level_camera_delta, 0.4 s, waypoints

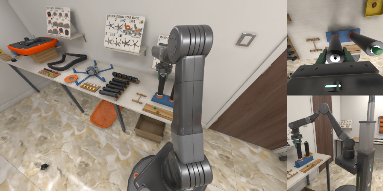R 152 486 661, 0 100 0, 91 0 -42, 51. Base. Camera 744, 0 72 70, 100 0 0

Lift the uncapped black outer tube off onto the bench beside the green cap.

R500355501500500500489
